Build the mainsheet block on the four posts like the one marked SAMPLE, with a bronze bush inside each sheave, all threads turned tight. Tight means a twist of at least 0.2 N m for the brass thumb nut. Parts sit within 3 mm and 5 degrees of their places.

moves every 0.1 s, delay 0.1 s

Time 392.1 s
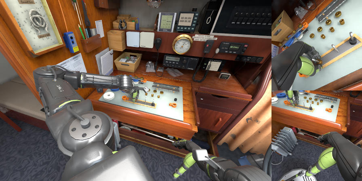C539 R540616292449586505529511595096t515488623i521606624m504606625r487607622l472604602e557626211 L500625382500600500469500405018t515470625i523435626m506439625r490457556l478459551e423555334 E559538

Li500499500m500494500r500502507l501502506
Lr500500504l500501504
Lr500500502l500500503
L500497500r500500502l500500502
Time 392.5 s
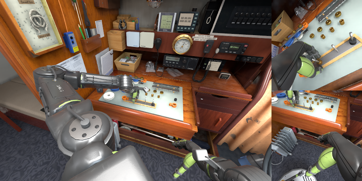C539 R540616292449586505529511595096t515488623i521606624m504606625r487607622l472604602e557626211 L500625382500600500469500405025t515473624i523434626m506433625r490459562l478460557e423555334 E559538

L500490500r500500502
L500481499
L501470499r500500502l501500501e495503495
L504462502e498504499
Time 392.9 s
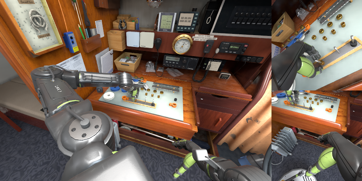C539 R540616292449586505529511595096t515488623i521606624m504606625r487607622l472604602e557626211 L500617382500600500469500405025t515473624i523434626m506433625r490459564l478460558e421556332 E559538

L516469512e511503511
L528482523500500500500r500501501l500501501
L536497530
L536508530
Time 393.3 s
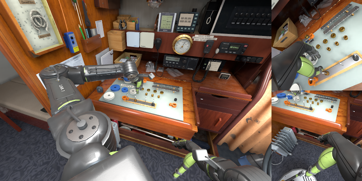C539 R540616292449586506529511595096t515488623i521606624m504606625r487607622l472604602e557626211 L510609391500600500469500405025t515473624i523434626m506433625r490460566l479461560e430556340 E559538

L531518525
L524524519
L514524510
L506519504
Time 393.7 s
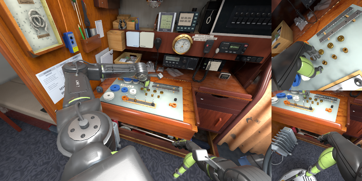C539 R540616292449586505529511595096t515488623i521606624m504606625r487607622l472604602e557626211 L521618399500600500469500405025t515473624i523434626m506433625r490460566l478461560e442557348 E559538

L501510500
hold
hold
hold
